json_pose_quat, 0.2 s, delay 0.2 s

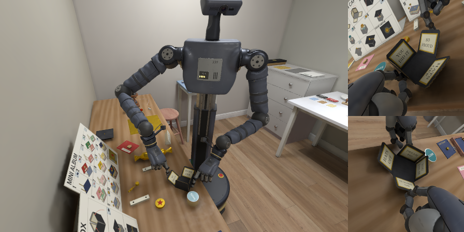R 427 -217 46, -9 -19 -98, 55 81 -21, 0, tips 33 78 94, 28 109 122, 5 40 64, -10 38 59, -22 37 55. L 430 15 -1, 12 -7 -99, -82 55 -14, 0, tips 33 -78 95, 28 -110 122, 5 -40 64, -9 -38 59, -21 -38 54. Base. Camera 1036 -13 711, -85 -17 -49, -19 98 0
{"right": {"position": [0.427, -0.217, 0.046], "rotation": [0.017, -0.289, -0.951, 0.105], "gripper": 0.000, "thumb": [0.033, 0.078, 0.094], "index": [0.028, 0.109, 0.122], "middle": [0.005, 0.040, 0.064], "ring": [-0.010, 0.038, 0.059], "little": [-0.022, 0.037, 0.055]}, "left": {"position": [0.430, 0.015, -0.001], "rotation": [0.035, -0.472, 0.879, -0.061], "gripper": 0.000, "thumb": [0.033, -0.078, 0.095], "index": [0.028, -0.110, 0.122], "middle": [0.005, -0.040, 0.064], "ring": [-0.009, -0.038, 0.059], "little": [-0.021, -0.038, 0.054]}, "base": [0.000, 0.000, 0.000]}

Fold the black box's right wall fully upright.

{"right": {"position": [0.436, -0.180, 0.084], "rotation": [0.001, -0.287, -0.925, 0.250], "index": [0.029, 0.111, 0.121], "middle": [0.005, 0.039, 0.065], "little": [-0.022, 0.037, 0.054]}, "left": {"position": [0.430, 0.015, -0.002], "rotation": [0.034, -0.472, 0.879, -0.060], "index": [0.029, -0.110, 0.122], "ring": [-0.009, -0.037, 0.059], "little": [-0.022, -0.038, 0.054]}}
